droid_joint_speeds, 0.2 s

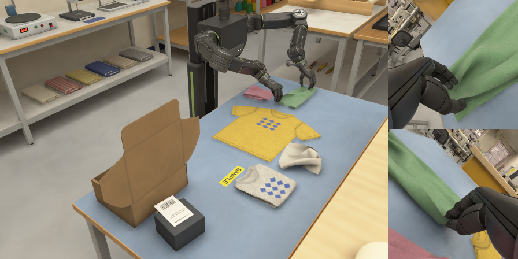R joints 98 40 -122 130 23 -73 107, 484 -105 21, 24 1 -97, 97 7 24, 0, tips 11 37 103, 21 39 104, 3 43 106, -11 38 102, -23 40 92. L joints 98 41 -115 113 48 -59 84, 532 125 16, 0 0 -100, -100 8 0, 30, tips 13 -19 105, 18 -61 105, 3 -60 105, -11 -61 102, -24 -63 92. Torso joints 615. Base. Camera 1201 -1581 882, -56 63 -55, 76 65 -4

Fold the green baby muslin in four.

[0.00, 0.00, 0.00, 0.00, 0.00, 0.00, 0.00, 1.00, 0.000, 0.000, 0.000, 0.000, 0.000, 0.000, 0.000, 0.000, 0.000, 0.000, 0.000, 0.000, 0.000, 0.000, 0.000, 0.00, 0.00, 0.00, 0.00, 0.00, 0.00, 0.00, 0.74, 0.000, -0.021, 0.000, 0.000, 0.018, 0.000, 0.000, 0.023, 0.000, 0.000, 0.016, 0.000, 0.000, 0.022, 0.000, 0.000, 0.000, 0.000, 0.00]
